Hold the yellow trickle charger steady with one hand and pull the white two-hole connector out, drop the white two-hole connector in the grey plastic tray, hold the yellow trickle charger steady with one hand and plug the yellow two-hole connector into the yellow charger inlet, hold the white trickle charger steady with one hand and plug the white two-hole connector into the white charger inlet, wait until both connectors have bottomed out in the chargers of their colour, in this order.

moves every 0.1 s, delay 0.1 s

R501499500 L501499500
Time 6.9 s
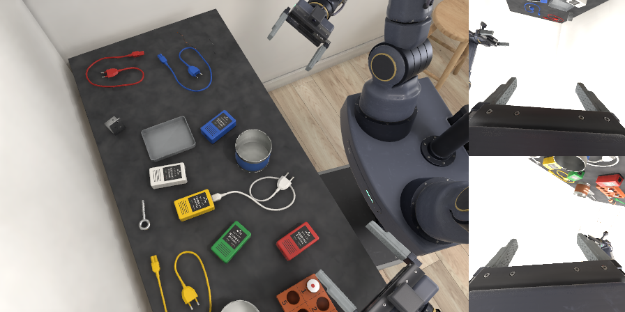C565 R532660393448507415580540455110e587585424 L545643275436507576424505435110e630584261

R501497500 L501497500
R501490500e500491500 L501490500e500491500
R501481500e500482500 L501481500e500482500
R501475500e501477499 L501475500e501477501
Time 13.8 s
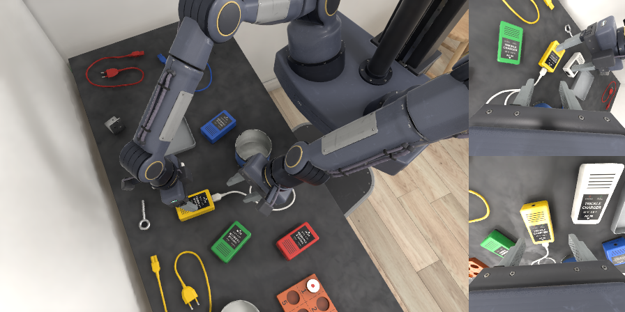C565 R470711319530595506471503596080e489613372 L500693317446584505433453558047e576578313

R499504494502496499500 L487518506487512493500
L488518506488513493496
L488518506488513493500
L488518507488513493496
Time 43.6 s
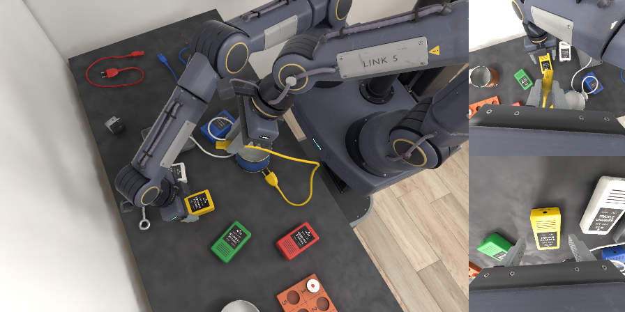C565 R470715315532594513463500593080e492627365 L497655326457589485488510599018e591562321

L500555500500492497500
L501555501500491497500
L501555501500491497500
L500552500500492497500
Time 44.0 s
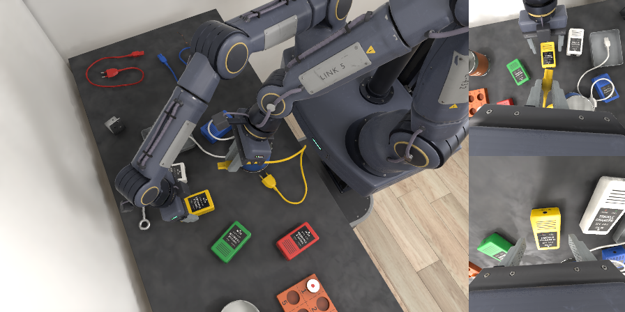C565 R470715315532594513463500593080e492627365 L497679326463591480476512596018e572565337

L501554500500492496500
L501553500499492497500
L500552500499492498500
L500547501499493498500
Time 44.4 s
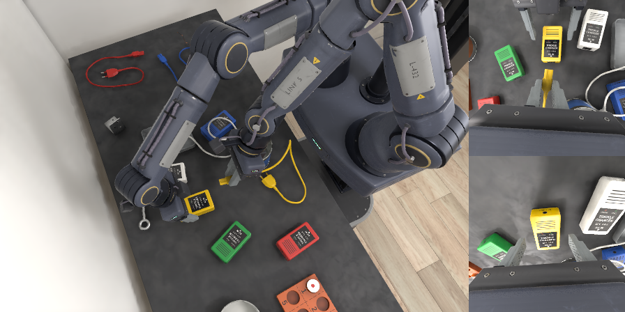C565 R470715315532594513463500593080e492627365 L497702326471592475465514593018e551576352

L501534500500494498500
L501524500500496499500
L501511500
hold
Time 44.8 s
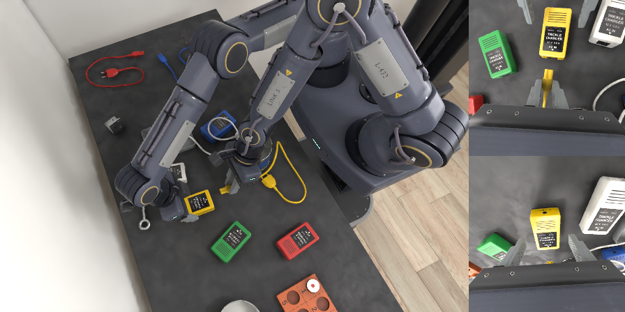C565 R470715315532594513463500593080e492627365 L497716326475593472458515590018e539589360

hold
hold
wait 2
L500499501
hold
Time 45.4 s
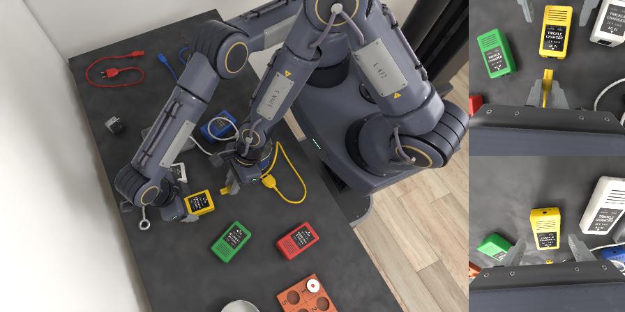C565 R470715315532594513463500593080e492627365 L497716325475593472459515590018e538590360

L500499501
hold
hold
R501508500 L499504500
R501516500 L497508499
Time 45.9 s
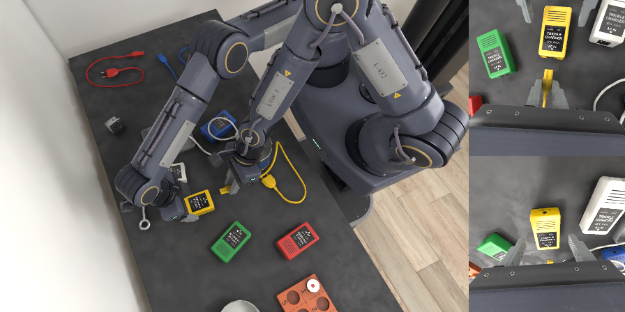C565 R470715315532594513463500593080e492627365 L496716326474593472459515590018e538590360

R500519500 L495512498
R500517500500501501500 L494513497501500501500
R501515500 L496513497
R501513501 L497510498
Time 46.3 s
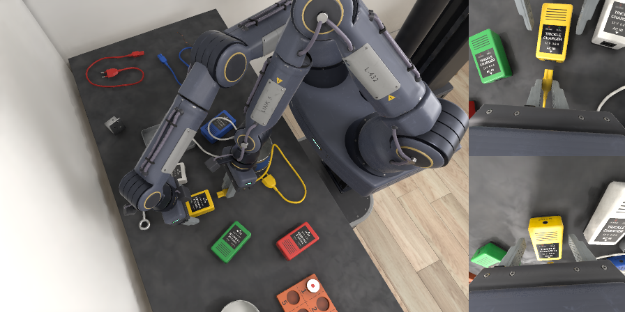C565 R470723315532594513463500593080e492632364 L494722324474593473458515590018e534594360

R501508501 L498505500
hold
L501499500
R501499500500500500460
R501499500500500500460
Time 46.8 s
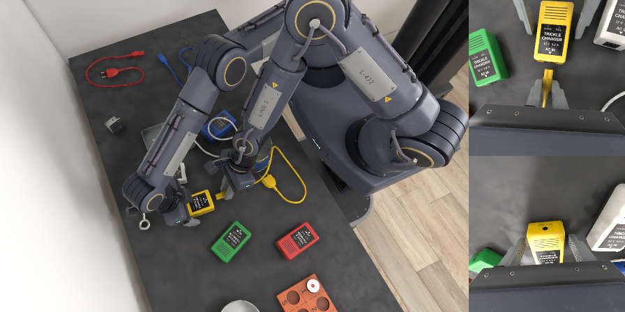C565 R470726315531594513463500593080e492634364 L493724324474593473458514590018e532597360

R501499500500500500460
hold
R501499501500500500460
R501499501500500500460
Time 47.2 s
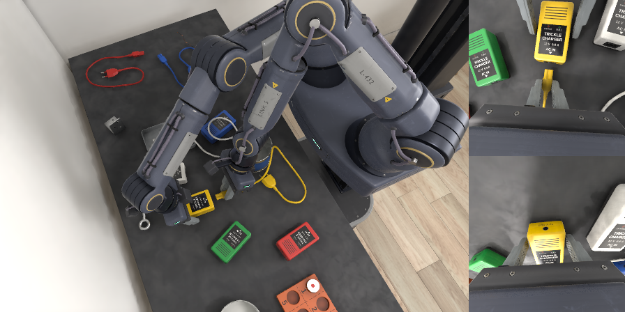C565 R470726314532594513463500593063e492635364 L493724324474593473458514590018e532597360

R501499501500500500490
R501499501500500500490
R501499501500500500490
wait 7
R500499501
hold
hold
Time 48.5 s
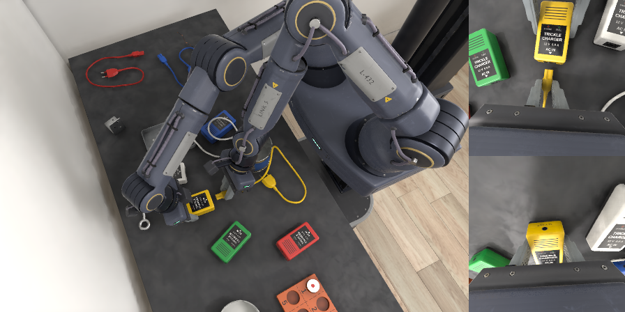C565 R469726315532594513463500593055e492635364 L493724324474593473458514590018e532597360

hold
L498499499500500499500
L494499497500500498500
L493500497
L495500498
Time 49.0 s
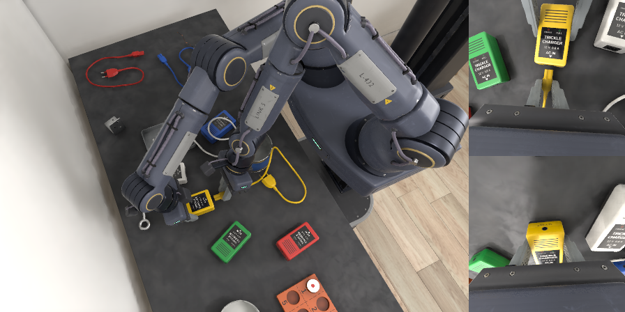C565 R469726315532594513463500593055e492635364 L491724323476593473459515590018e531597358

L495500499500500500500
L495499499
L495499498
L496499498
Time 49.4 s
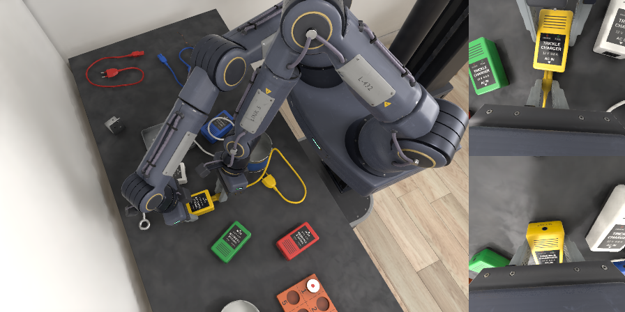C565 R469726315531594512464500593055e492635364 L489724323476593473459515590018e530597356

L497499499
hold
hold
R505500502 L497499499
R507500502501499498500 L494498499500500502500
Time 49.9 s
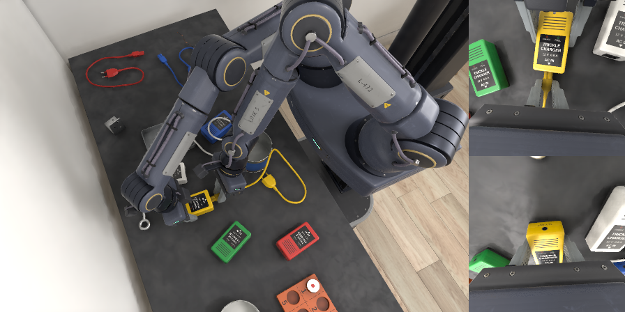C565 R469726315531594512464500593055e492635364 L489724322477594473459515590018e530597355

R509501503501499497500 L491498499
R509501502501500497500 L488497498501501503500
R510501503501500497500 L485497497
R512502503 L482496496500501504500
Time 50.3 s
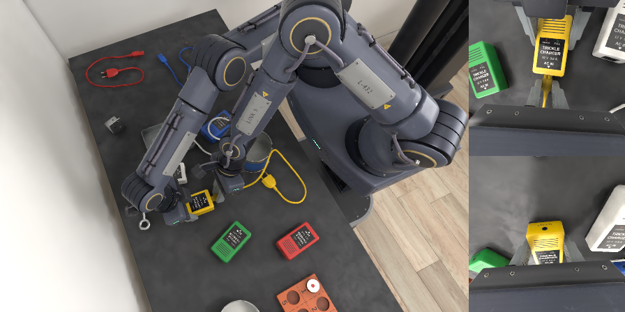C565 R469726315532594513463500593055e492635364 L488724322477594474459515590018e529597353

R513502503502499496500 L483496497
R512502503 L487496498
R510502502502500497500 L493497499499500504500
R508501502501501499500 L497498499
